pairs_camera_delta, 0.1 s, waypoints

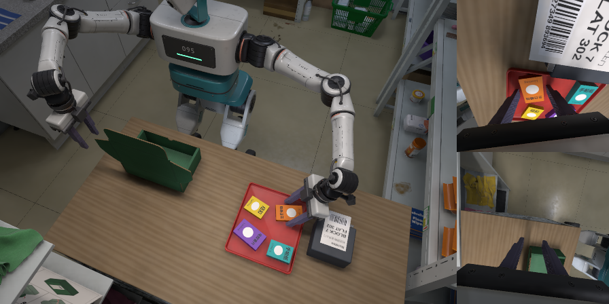R -462 -46 1014, 2 52 86, 37 -80 48, 48. L 208 204 1035, -41 48 78, -4 84 -54, 71. Base. Camera 1004, -1 -54 -84

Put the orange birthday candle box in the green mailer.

R: position x=+0 y=+0 z=+0 rotation rx=+0.0 ry=-0.1 rz=-0.2 | L: position x=+0 y=+0 z=+0 rotation rx=-0.3 ry=+0.8 rz=+0.0 grip=-3 | base forward=+0 left=+0 turn_left=+0.0
